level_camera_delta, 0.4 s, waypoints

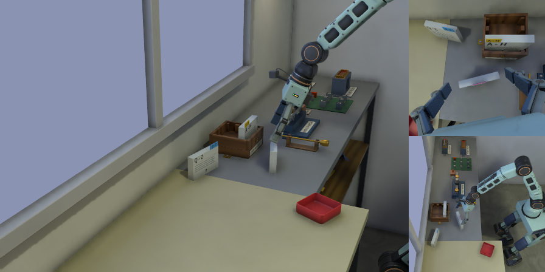R 214 638 1542, -39 92 5, 13 0 99, 138. Base. Camera 1551, 0 39 92, 100 0 0

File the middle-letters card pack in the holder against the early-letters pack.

R500555499
